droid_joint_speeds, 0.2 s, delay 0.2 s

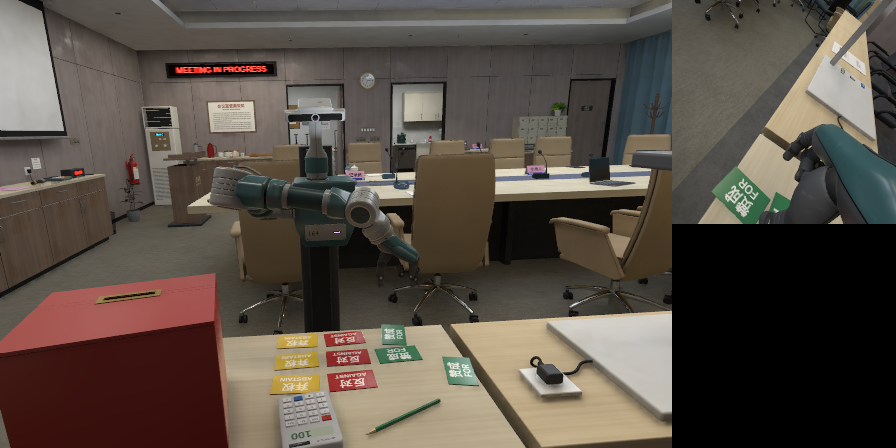R joints 107 11 -102 88 -54 54 156, 451 177 149, -11 -8 -99, -6 100 -7, 43, tips 15 7 125, 15 87 125, 6 43 75, -10 40 66, -21 39 60. Torso joints 549. Camera 1323 -25 511, -97 6 -23, 7 100 -3

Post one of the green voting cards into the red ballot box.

[-0.55, 0.12, 0.03, -0.24, 0.43, -0.13, 0.20, 0.55, 0.000, 0.000, 0.000, 0.000, 0.000, 0.000, 0.000, 0.000, 0.000, 0.000, 0.000, 0.000, 0.000, 0.000, 0.000, 0.000]
